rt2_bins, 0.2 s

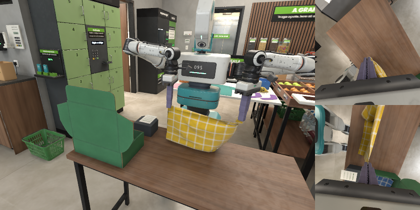R 406 -78 234, 2 -1 -100, 100 9 2, 2. L 400 268 234, 2 0 -100, 88 -47 2, 2. Base. Camera 1186 205 558, -85 -38 -36, -42 91 2

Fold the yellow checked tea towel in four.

0 138 129 119 128 126 128 251 139 128 120 127 126 144 250 128 128 128
